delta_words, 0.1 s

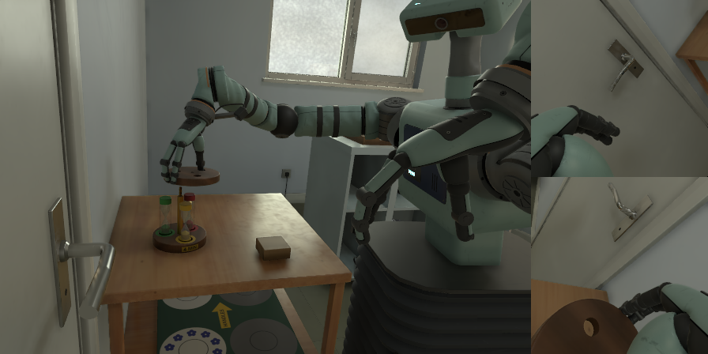R -146 222 727, 1 100 0, -50 0 -86, 76, tips 11 -6 104, 18 83 106, 4 82 105. L 145 131 306, 0 100 0, 100 0 9, 81, tips 13 10 103, 18 -89 104, 3 -90 105. Base. Camera 384, 2 29 96, 100 -8 0

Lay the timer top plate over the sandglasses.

R left 18 down 9 ccw 4 tipleft 1 close 15t500524502i499488502m500490500 L right 0 B500500500
